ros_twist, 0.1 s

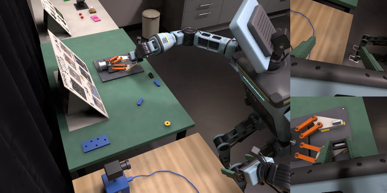R 619 -562 73, 13 -68 -72, -98 -19 0, 37. L 414 307 160, 18 -68 -71, -97 -26 0, 110. Base. Camera 861 646 938, -18 -69 -70, -97 24 1

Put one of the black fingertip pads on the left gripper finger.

right_twist: {linear: {x: -0.001, y: -0.004, z: -0.004}, angular: {x: 0.00, y: 0.00, z: 0.00}}
right_gripper: {position: 0.028}
left_twist: {linear: {x: 0.000, y: 0.000, z: 0.000}, angular: {x: 0.00, y: 0.00, z: 0.00}}
left_gripper: {position: 0.110}
cmd_vel: {linear: {x: 0.000, y: 0.000}, angular: {z: 0.00}}
